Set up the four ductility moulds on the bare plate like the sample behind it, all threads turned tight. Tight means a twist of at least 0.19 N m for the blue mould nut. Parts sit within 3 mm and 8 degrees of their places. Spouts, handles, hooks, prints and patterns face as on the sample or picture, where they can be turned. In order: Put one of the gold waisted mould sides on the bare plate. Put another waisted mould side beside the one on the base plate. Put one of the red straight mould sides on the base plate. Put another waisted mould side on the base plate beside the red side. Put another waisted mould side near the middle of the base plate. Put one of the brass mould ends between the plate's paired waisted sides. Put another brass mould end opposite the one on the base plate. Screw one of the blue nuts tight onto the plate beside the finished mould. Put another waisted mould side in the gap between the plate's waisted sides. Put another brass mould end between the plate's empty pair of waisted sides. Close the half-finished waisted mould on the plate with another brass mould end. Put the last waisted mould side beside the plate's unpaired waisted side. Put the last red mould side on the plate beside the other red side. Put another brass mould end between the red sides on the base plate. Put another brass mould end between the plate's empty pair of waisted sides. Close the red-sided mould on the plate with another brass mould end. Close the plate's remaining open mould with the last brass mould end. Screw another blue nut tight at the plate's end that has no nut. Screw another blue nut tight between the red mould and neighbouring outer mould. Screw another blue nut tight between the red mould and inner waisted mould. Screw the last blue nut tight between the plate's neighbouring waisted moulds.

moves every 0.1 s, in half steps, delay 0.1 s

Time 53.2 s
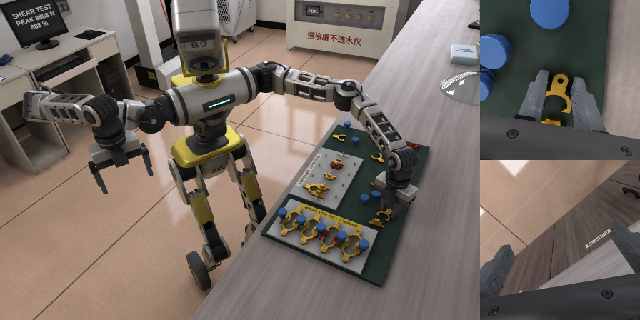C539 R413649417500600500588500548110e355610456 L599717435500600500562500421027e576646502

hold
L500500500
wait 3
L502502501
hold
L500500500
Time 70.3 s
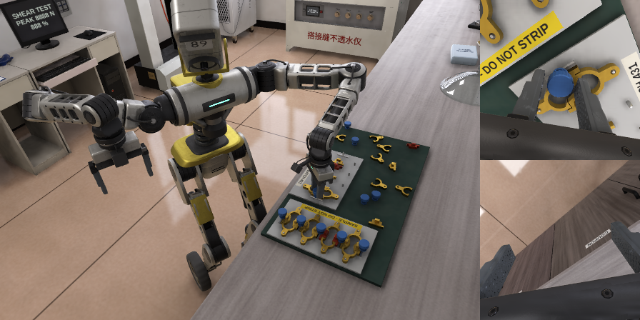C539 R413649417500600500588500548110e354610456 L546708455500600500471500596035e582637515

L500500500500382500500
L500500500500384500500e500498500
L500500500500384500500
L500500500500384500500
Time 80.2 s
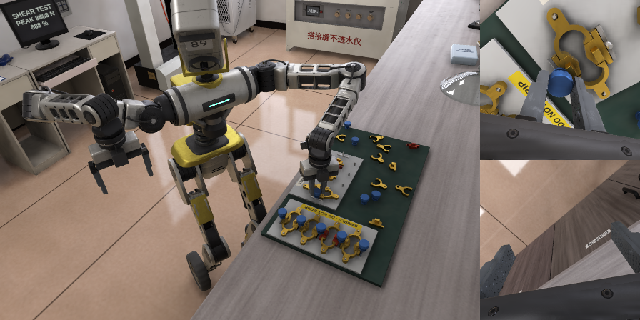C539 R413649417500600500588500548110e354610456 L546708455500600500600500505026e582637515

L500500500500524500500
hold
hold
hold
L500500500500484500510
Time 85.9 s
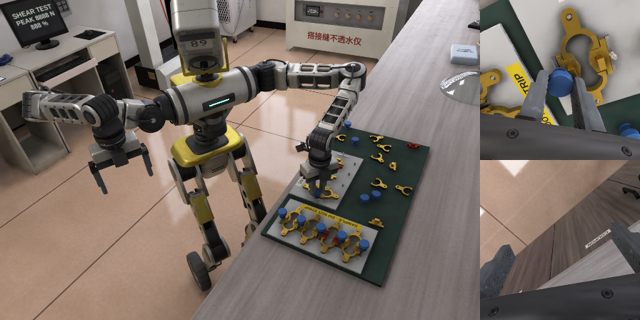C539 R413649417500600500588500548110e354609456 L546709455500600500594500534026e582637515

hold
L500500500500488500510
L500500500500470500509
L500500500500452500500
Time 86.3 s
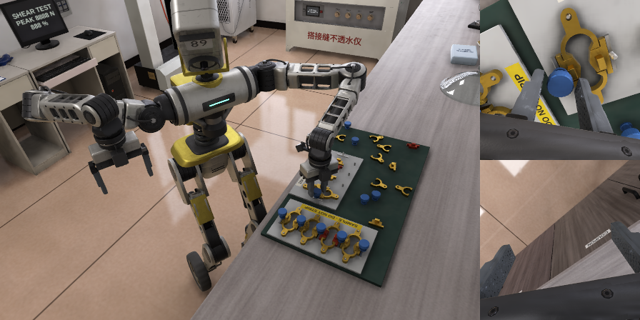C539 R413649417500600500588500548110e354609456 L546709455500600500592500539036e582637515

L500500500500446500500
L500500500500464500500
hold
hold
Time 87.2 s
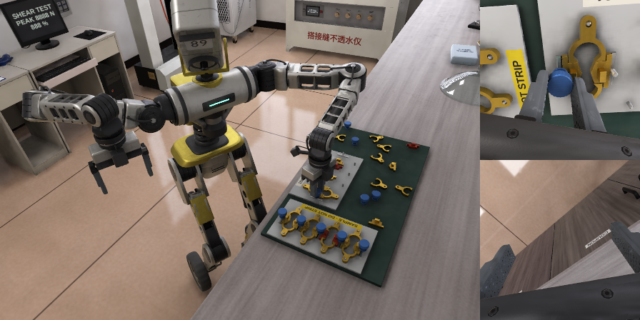C539 R413649417500600500588500548110e354609456 L546709455500600500577500564026e582638515

hold
L500500500500506500500
L500500500500514500500
L500500500500534500500
L500500500500556500500e497494496
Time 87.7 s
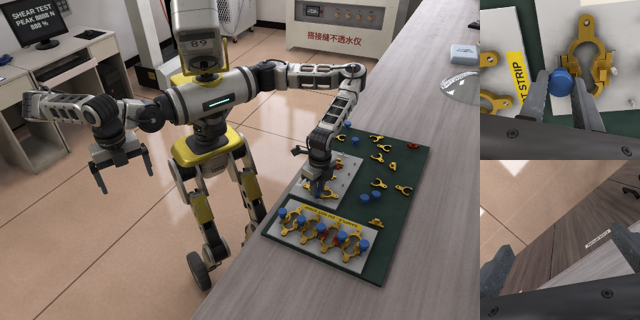C539 R413649417500600500588500548110e354609456 L546709455500600500581500559026e582638515

L500500500500550500500
L500500500500526500500
L500500500
hold
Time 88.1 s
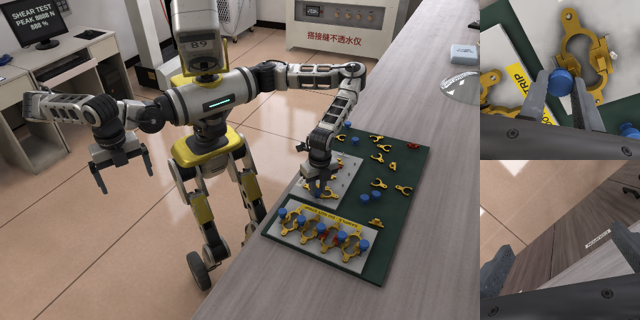C539 R413649417500600500588500548110e355610456 L546709455500600500593500536026e582637515

hold
L500500500500502500510
L500500500500502500509
hold
hold
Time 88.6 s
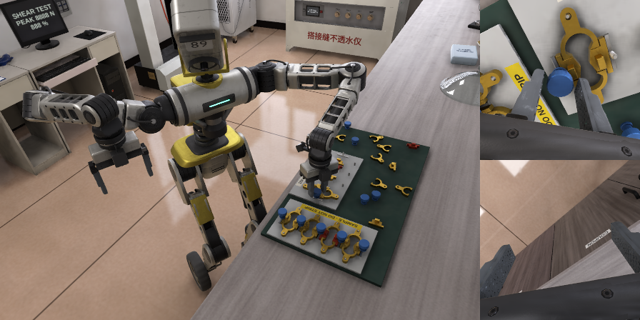C539 R413649417500600500588500548110e355610456 L546709455500600500594500535035e582637515

L500490500
L500474500
L507470495500488500500
L519486485500468500500
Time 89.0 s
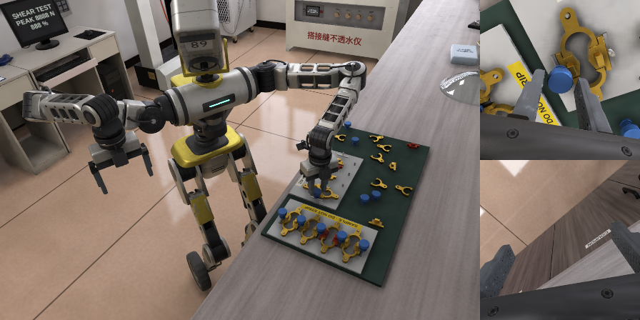C539 R413649417500600500588500548110e355610456 L546706455500600500594500534035e582636515

L536498474500444500500
L551500464500420500500
L559502457500406500500e493496483
L560506455500402500500
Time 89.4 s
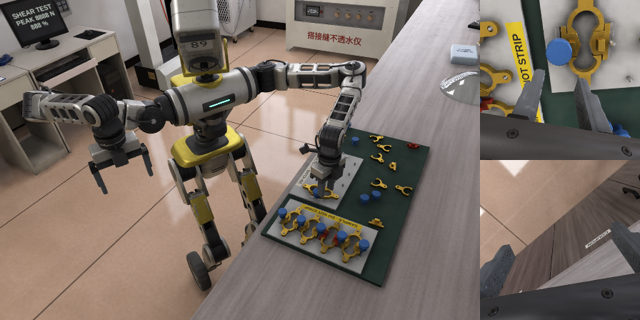C539 R413649417500600500588500548110e355610456 L553704449500600500572500569035e582636515

L560508455500402500500
L560508455500402500500
L562508456498402499500
L562508456499402497500
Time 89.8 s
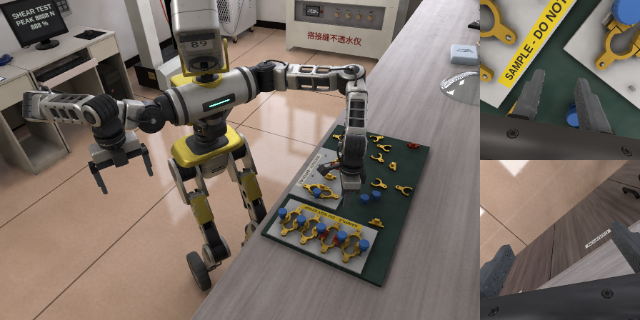C539 R413649417500600500588500548110e354610456 L567705439499600501504500600035e580637509

L562508456501402498500
L560508455500402500500
L553508460498414499500
L540508471498436499500
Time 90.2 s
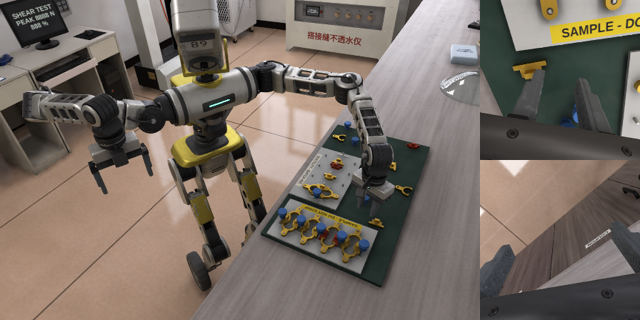C539 R413649417500600500588500548110e354610456 L581707430499600501434499575035e575640500

L526506482499462497500
hold
L501500498498498499500
hold
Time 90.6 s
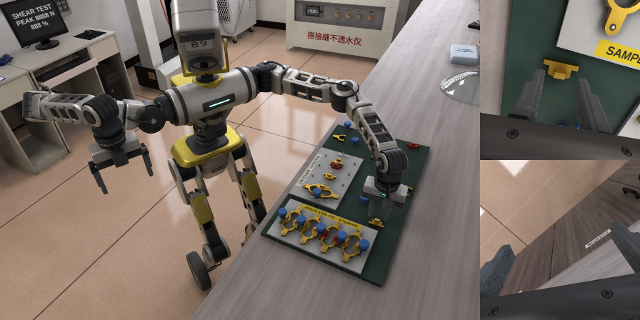C539 R413649417500600500588500548110e354610456 L586709425500600500414500550035e571642495

hold
L501514498500500500491
L500528500
L500528500
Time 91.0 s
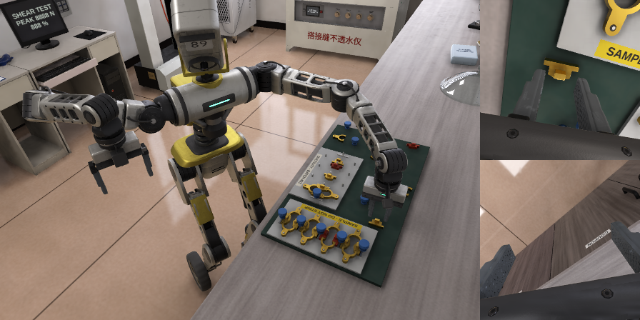C539 R413649417500600500588500548110e355610456 L586710425500600500414500550026e571642495

L500520500
hold
hold
L500500500
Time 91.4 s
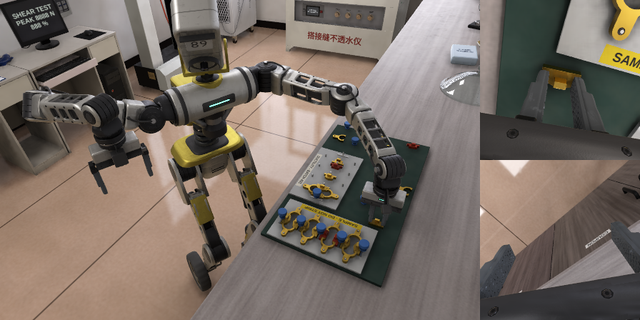C539 R413649417500600500588500548110e354610456 L586714425500600500414500550026e571645494

hold
L500500500500500500474
hold
hold
hold
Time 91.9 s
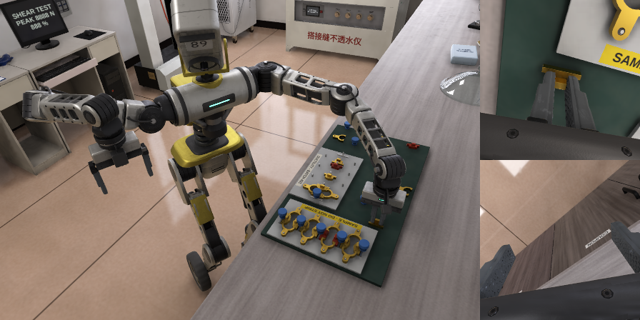C539 R413649417500600500588500548110e354610456 L586714425500600500414500550013e571645494

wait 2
L500496500
L500478500
L498460504
L486458522500502500500e521466529
L471468546e534462555
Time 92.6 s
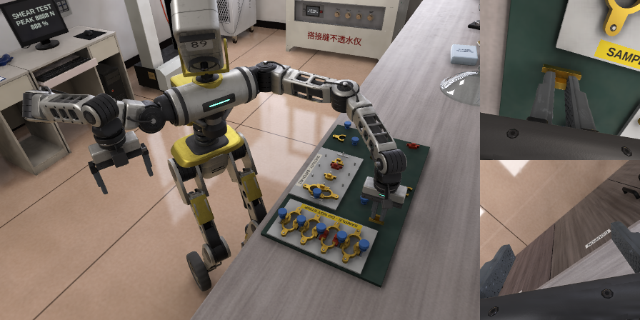C539 R413649417500600500588500548110e355610456 L586708426500600500414500551013e572642495

L456482570
L445494586502502501500
L438498596502504501500
L434498603
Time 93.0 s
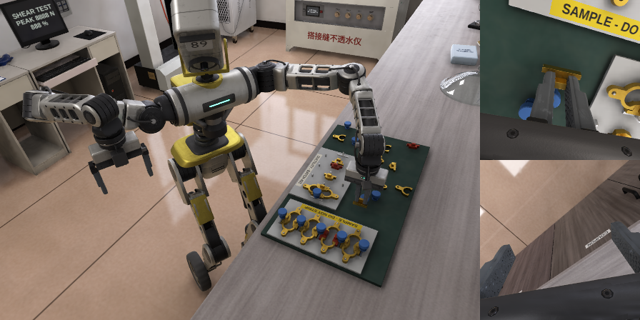C539 R413649417500600500588500548110e355610456 L575705442500600500415501552013e580636510

L432498607502502501500
L432500607502504501500
L445500586e510498562
L462500559e505496541
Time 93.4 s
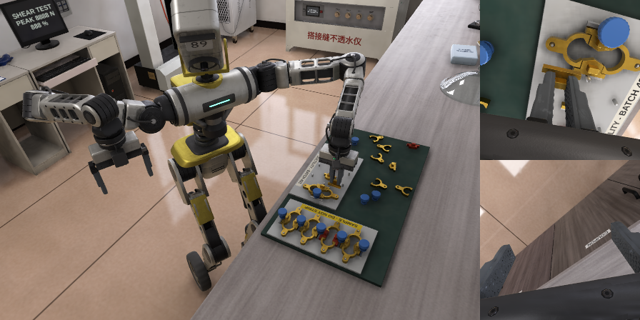C539 R413649417500600500588500548110e355610456 L561705465500600500416501554013e585635529

L478504533
L490512515
L497510505
L499504502500502500500
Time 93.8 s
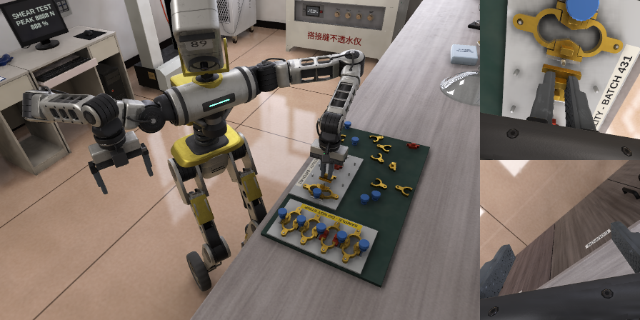C539 R413649417500600500588500548110e354610456 L556706471500600500416500554013e586635535

hold
hold
L500508500
L500516500500498500500
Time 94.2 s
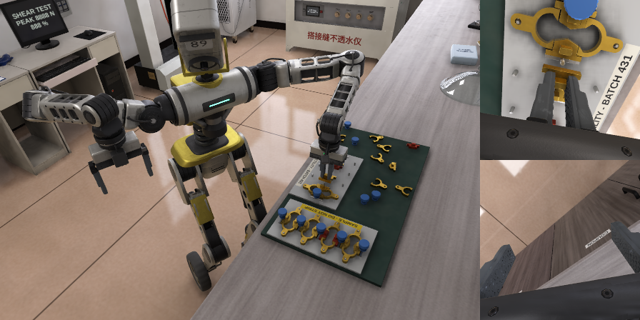C539 R413649417500600500588500548110e354610456 L556707471500600500416500555013e586635535

L501518498
L500518500
L500516500
L500512500
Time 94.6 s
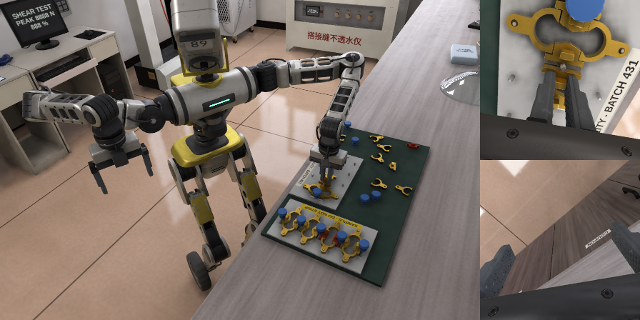C539 R413649417500600500588500548110e354610456 L556711472500600500416500554013e586637534

L500508500
hold
hold
L500500500500500500514
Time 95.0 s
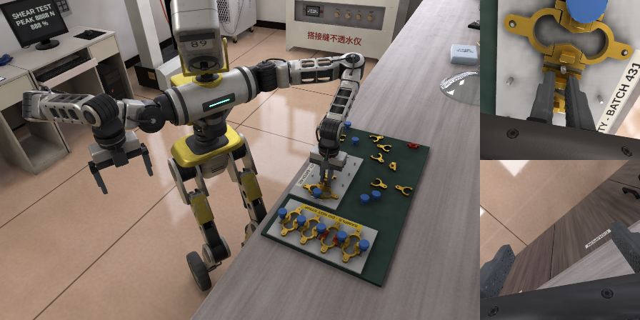C539 R413649417500600500588500548110e354610456 L556712471500600500416500554013e586637534

hold
hold
hold
L500492500
L500476500
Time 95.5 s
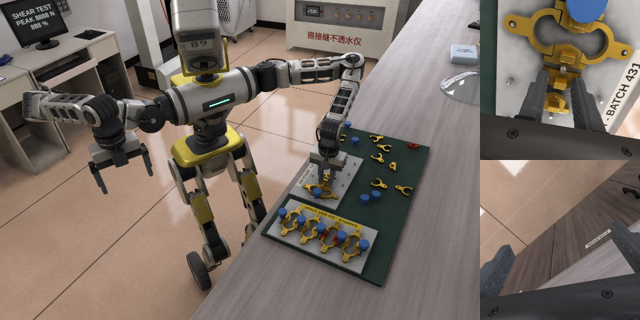C539 R413649417500600500588500548110e354610456 L556712471500600500416500554027e586637534

L513474498500490500500
L535486494500472500500
L562498490500452500500
L589500486500432500500
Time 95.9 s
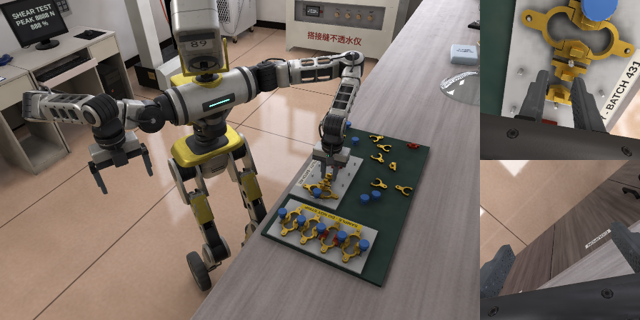C539 R413649417500600500588500548110e354610456 L560708471500600500411500546027e586636536

L606500484500420500500e501498512
L610502484500416500500e499494497
L609502483501416498500
L607502482501416498500
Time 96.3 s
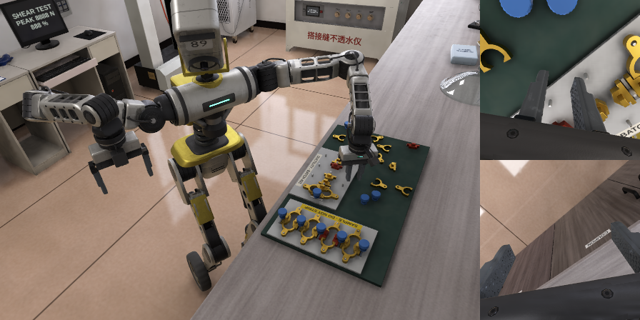C539 R413649417500600500588500548110e354610456 L582708468499600500401499489027e586636538

L594502484498426499500
L571502490498446499500
L542500493499468497500
L516500495501488498500
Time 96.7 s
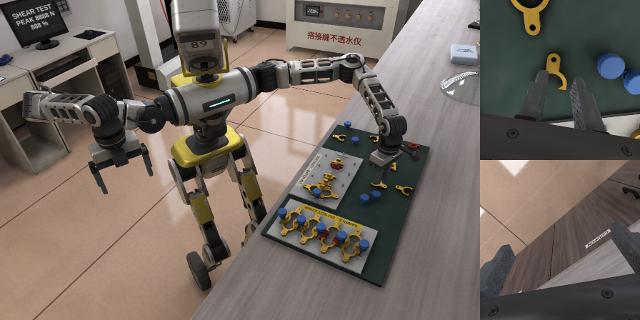C539 R413649417500600500588500548110e355610456 L602708465499600500421499439027e586637533

hold
hold
hold
L499522502
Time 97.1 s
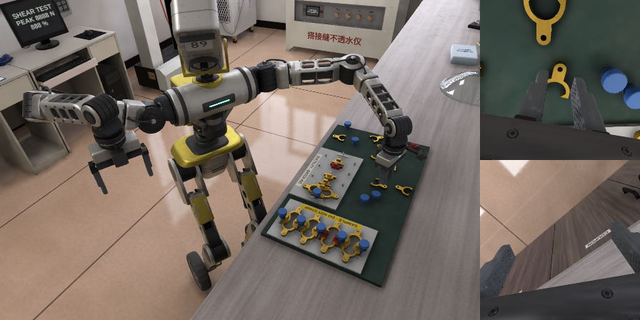C539 R413649417500600500588500548110e355610456 L604709464500600500425500434027e586638532

L499542502
L500540500
L501526498
L500514500
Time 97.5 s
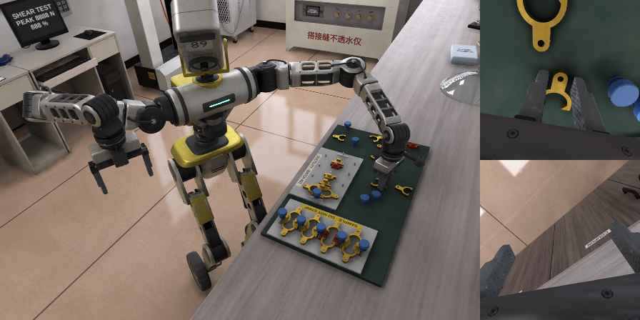C539 R413649417500600500588500548110e355610456 L604716464500600500424500434027e586640531

hold
hold
hold
L500498500500500500473
hold
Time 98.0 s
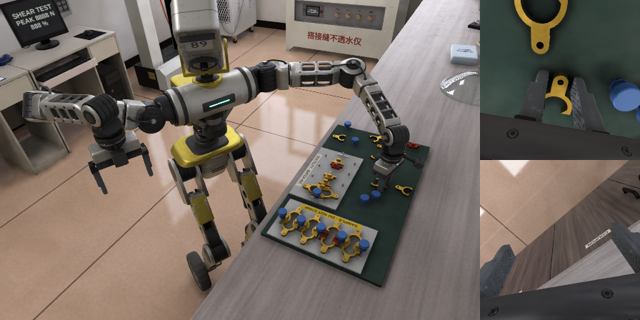C539 R413649417500600500588500548110e355610456 L604717464500600500424500435027e586641530

L500500500
hold
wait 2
L500488500
L500468500
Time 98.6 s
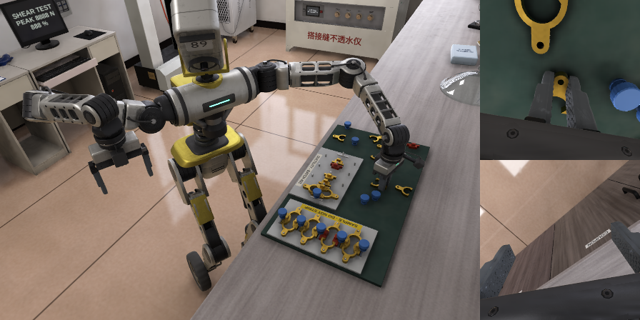C539 R413649417500600500588500548110e355610456 L604717464500600500424500435015e586641531

L488462501500498500500
L466474505500492500500
L440486507500486500500
L413490510500480500500e501488519
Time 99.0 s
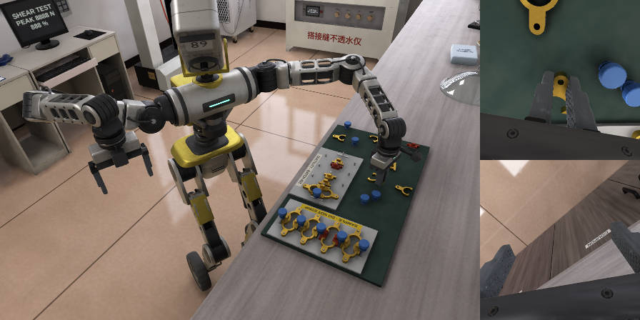C539 R413649417500600500588500548110e355610456 L599710465500600500427500431015e586638533

L397488511500476500500e500488516
L394488512500476500500e500490509
L411492509501478503500e500492504
L437496507501484503500
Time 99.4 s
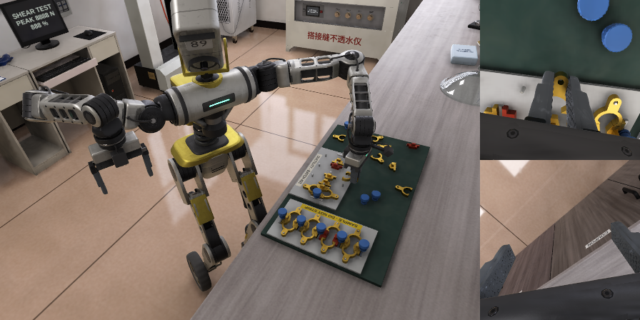C539 R413649417500600500588500548110e354610456 L577708467501600500440500420015e586636537

L461506504502492501500
L481518501500496500500
L493520501
hold
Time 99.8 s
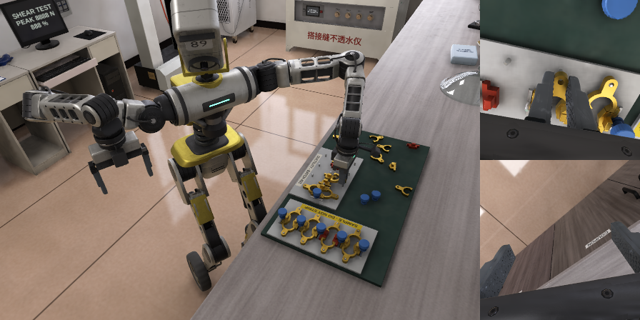C539 R413649417500600500588500548110e354610456 L570710468500600500445500416015e586636536

hold
hold
L501502498490500488500
L504502497484500478500
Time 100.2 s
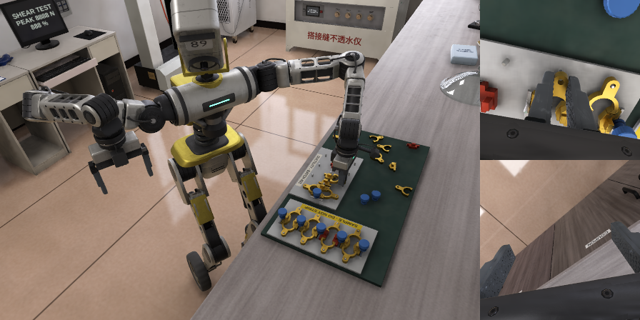C539 R413649417500600500588500548110e354610456 L570711468501600499445500416015e586636536

L503502499489500483500
L500504500
L497504501
L496504503502500501500
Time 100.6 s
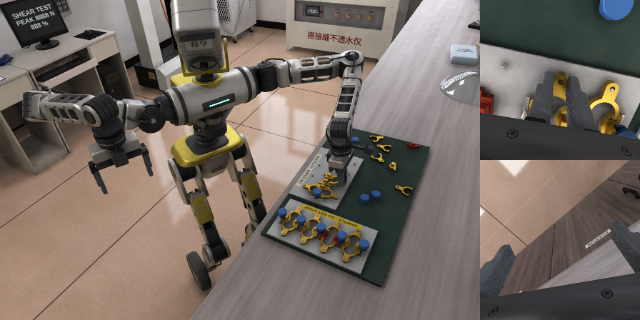C539 R413649417500600500588500548110e354610456 L570711467512599492445500416015e586637537

L496508503505500507500
L500512500509500516500
L501512498509500516500
L501512498508500511500
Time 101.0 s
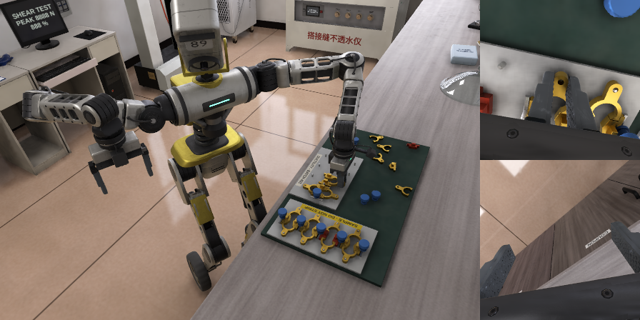C539 R413649417500600500588500548110e354610456 L570713468504600497445500416015e586637536

L500506500504500505500
hold
L500500500
hold
hold
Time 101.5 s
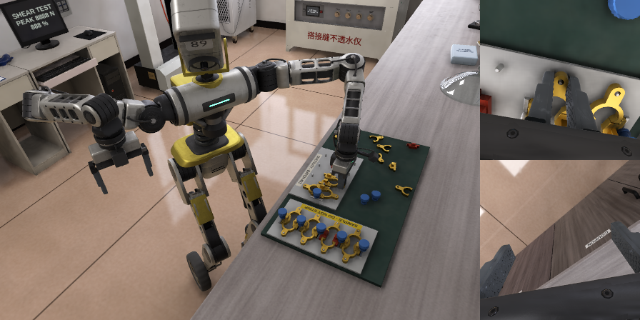C539 R413649417500600500588500548110e354610456 L570715468500600500445500416015e586638535

L500500500500500500512
hold
hold
hold
L500494500
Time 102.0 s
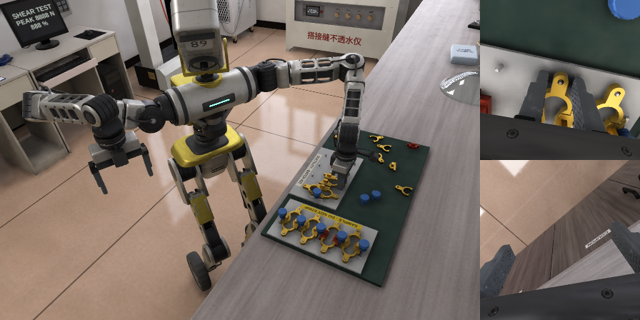C539 R413649417500600500588500548110e354610456 L570715468500600500445500416027e586638535

L500478500
L510470498
L530478495502502501500
L554488492502506501500
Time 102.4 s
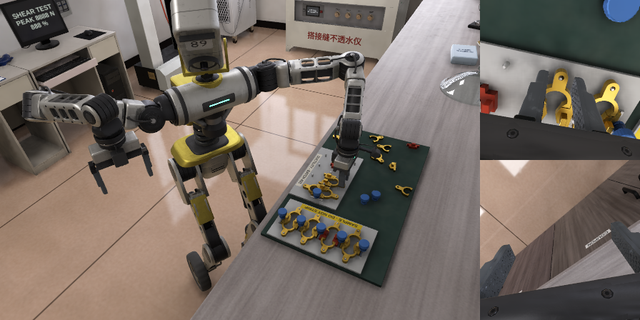C539 R413649417500600500588500548110e354610456 L571710467500600500445500417027e586637536

L582492487500508500500e499494497
L601494486500508500500
L606496484500508500500
L605500486500508500500
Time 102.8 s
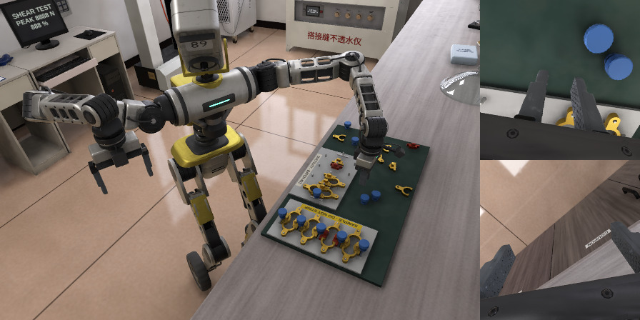C539 R413649417500600500588500548110e354610456 L590708465500600500440500420027e586636535

L605500486498508499500
L596500485498508499500
L572500488501508498500
L545502492
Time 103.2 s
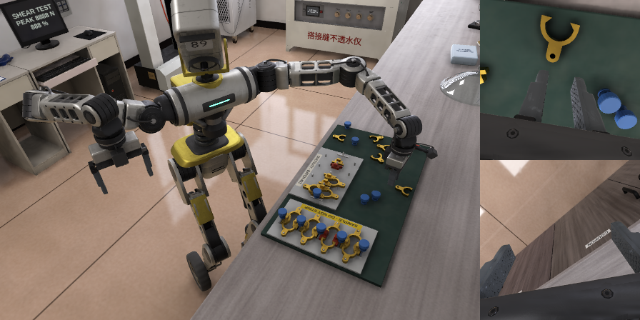C539 R413649417500600500588500548110e354610456 L612708462499600500436499423027e585638528

L521500495
L506500501498500499500
L500500500
hold
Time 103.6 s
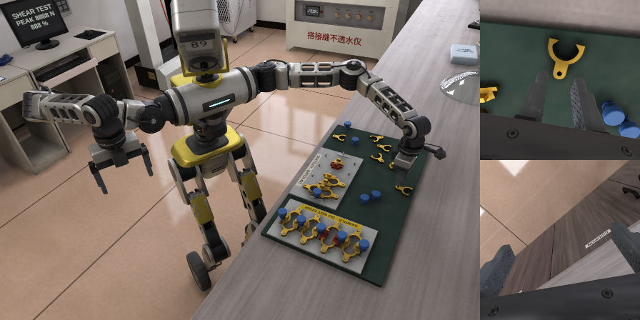C539 R413649417500600500588500548110e354610456 L616708461500600500435500424027e585639524

hold
L500522500
L502542501
L502540501
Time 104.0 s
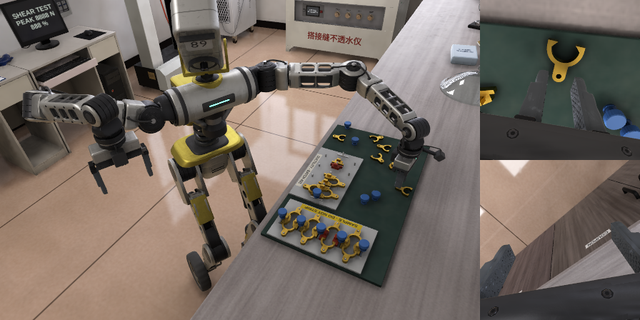C539 R413649417500600500588500548110e355610456 L616712461500600500435500424027e585640524

L500526500
L500512500
L500504500
hold
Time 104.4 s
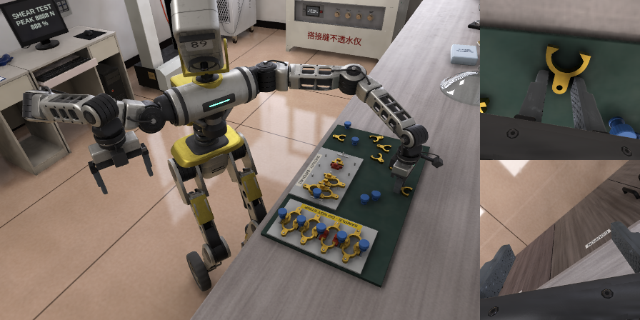C539 R413649417500600500588500548110e354610456 L616717461500600500435500424027e585643523

hold
L500500500500500500473
hold
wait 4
L500496500
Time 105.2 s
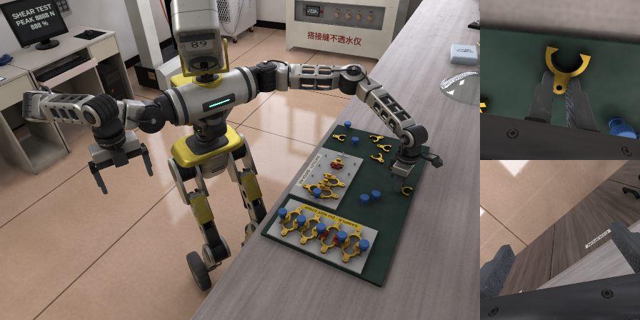C539 R413649417500600500588500548110e354610456 L616717461500600500435500424015e585643523

L500478500
L497462501
L477468506
L454484514500498500500e505478537
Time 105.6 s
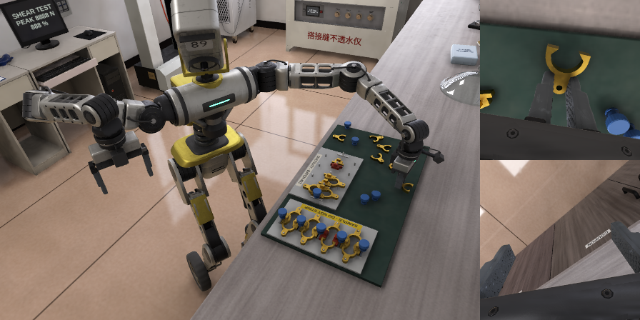C539 R413649417500600500588500548110e355610456 L615711461500600500435500424015e585641524

L429492523500496500500
L405492529502494501500
L396492533502494501500
L396490533500494500500
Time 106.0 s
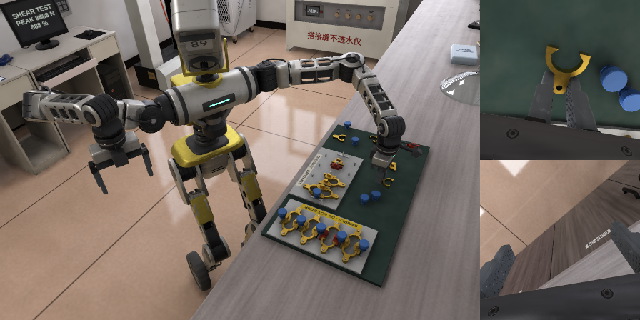C539 R413649417500600500588500548110e354610456 L598709466500600500437500422015e586637534

L396490533500494500500
L396492533501494503500
L395496530501494503500
L396500533502494501500
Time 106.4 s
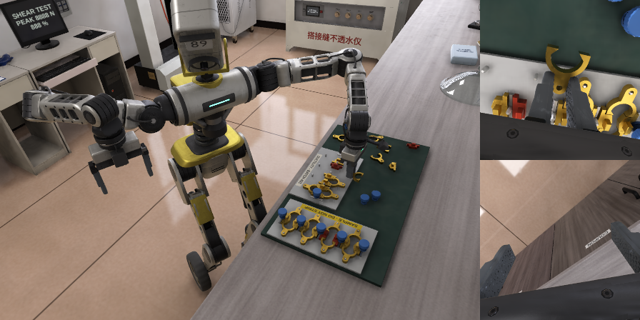C539 R413649417500600500588500548110e354610456 L575707474500600500441500419015e586636543

L396500533502494501500e499496497
L402500532499494502500e498492487
L424500523
L450502514502498501500
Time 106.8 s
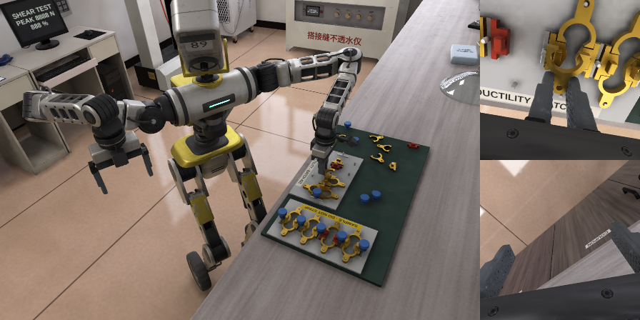C539 R413649417500600500588500548110e355610456 L553707481500600499444500417015e586636543

L473512508502498501500
L489520503
L497516501
hold
